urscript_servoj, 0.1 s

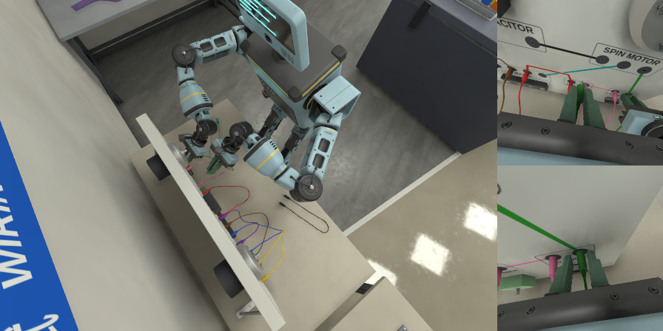R joints 119 13 -115 94 43 -66 101, 620 -33 146, 74 -1 -67, -1 -100 1, 24. L joints 102 37 -72 121 42 -94 75, 554 138 280, 75 0 -66, 0 -100 0, 11. Torso joints 446. Base. Camera 624 494 1133, -22 -30 -93, -80 60 -1
servoj([2.0753, 0.2283, -2.0144, 1.6469, 0.7434, -1.1603, 1.7704]) # right
rq_move(199) # right
servoj([1.7882, 0.6492, -1.2622, 2.1148, 0.7250, -1.6398, 1.3031]) # left
rq_move(229) # left
set_torso([0.446])
set_base([0.000, 0.000, 0.0000])

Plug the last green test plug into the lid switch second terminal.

servoj([2.0755, 0.2300, -2.0144, 1.6486, 0.7432, -1.1601, 1.7705]) # right
rq_move(185) # right
rq_move(255) # left
